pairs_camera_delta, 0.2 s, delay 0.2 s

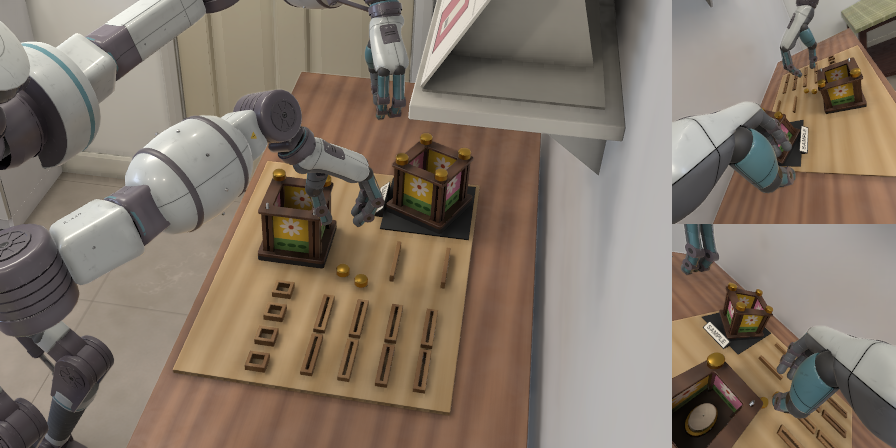R 10 -18 1581, 2 77 64, 99 -8 7, 33, tips 21 31 153, 34 85 155, 9 85 154. L 93 -240 1823, -2 79 62, -28 -60 75, 29, tips 21 -33 153, 34 -83 155, 9 -83 154. Base. Camera 1114, 0 -78 -62

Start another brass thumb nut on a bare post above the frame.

R: position x=+2 y=+25 z=+11 rotation rx=+0.2 ry=-13.1 rz=-10.6 thumb thumb_x=+0 thumb_y=+0 thumb_z=+0 index index_x=+0 index_y=+0 index_z=+0 middle middle_x=+0 middle_y=+0 middle_z=+0 | L: position x=+0 y=+0 z=+0 grip=-1 thumb thumb_x=+0 thumb_y=+0 thumb_z=+0 index index_x=+0 index_y=+0 index_z=+0 middle middle_x=+0 middle_y=+0 middle_z=+0 | base forward=+0 left=+0 turn_left=+0.0
